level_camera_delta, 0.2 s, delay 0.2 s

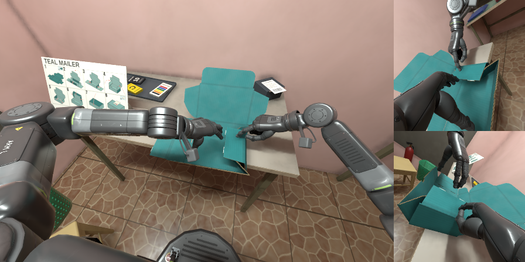R 215 478 362, -15 99 7, -88 -17 44, 0, tips 33 78 95, 28 108 122, 6 40 64, -10 38 58, -22 38 55. L 30 446 321, 10 99 12, -84 15 -52, 96, tips 15 12 123, 21 -106 124, 4 -106 125, -12 -107 121, -28 -103 103. Base. Head 14 46. Camera 1355, -1 76 65, 100 1 0

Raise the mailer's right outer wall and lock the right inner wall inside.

R504507499499500497500t500500501i498486503m500500500r500499501l500500500 L541495468510464491500t500500500i500500500m500500500r500500500l500499499 B500500500 E500499
